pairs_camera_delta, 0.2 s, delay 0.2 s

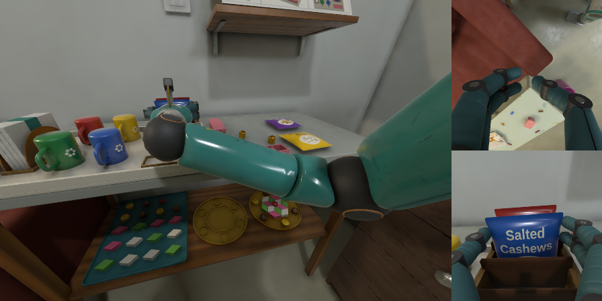R -152 -122 440, -26 -44 86, 97 -11 23, 92, tips 0 -57 146, 12 53 147, -12 53 147. L -512 38 -99, -1 88 48, 81 29 -51, 13, tips 0 16 146, 12 -14 147, -12 -14 147. Base. Head -40 28. Camera 193, 0 -88 -47

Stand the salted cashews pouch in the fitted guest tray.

R: position x=+0 y=+0 z=+0 grip=+12 thumb thumb_x=+0 thumb_y=-6 thumb_z=+0 index index_x=+0 index_y=+7 index_z=+0 middle middle_x=+0 middle_y=+7 middle_z=+0 | L: position x=+0 y=+0 z=+0 grip=+1 thumb thumb_x=+0 thumb_y=+0 thumb_z=+0 index index_x=+0 index_y=+0 index_z=+0 middle middle_x=+0 middle_y=+0 middle_z=+0 | base forward=+0 left=+0 turn_left=+0.0
